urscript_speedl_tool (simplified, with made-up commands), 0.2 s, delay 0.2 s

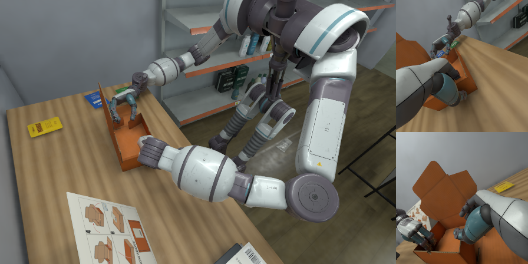R -236 703 697, 35 31 -88, -89 -18 -42, 40, tips 27 30 152, 30 91 154, 7 91 154. L -100 747 514, -3 100 6, 46 7 -89, 3, tips 23 -49 151, 30 -72 154, 6 -73 154. Base. Camera 1562, 10 73 68, 99 -14 0

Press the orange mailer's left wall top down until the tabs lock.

right: speedl(in_tool([0.000, 0.000, 0.000, 0.00, 0.00, 0.00]), a=5)
right: rq_move(155)
right: set_thumb([0.000, 0.000, 0.000])
right: set_index([0.000, 0.000, 0.000])
right: set_middle([0.000, 0.000, 0.000])
left: speedl(in_tool([0.000, -0.004, 0.019, -0.29, 0.00, -0.01]), a=5)
left: rq_move(255)
left: set_thumb([-0.006, -0.007, -0.003])
left: set_index([0.000, 0.000, 0.000])
left: set_middle([0.000, 0.000, 0.000])
set_base([0.000, 0.000, 0.00])
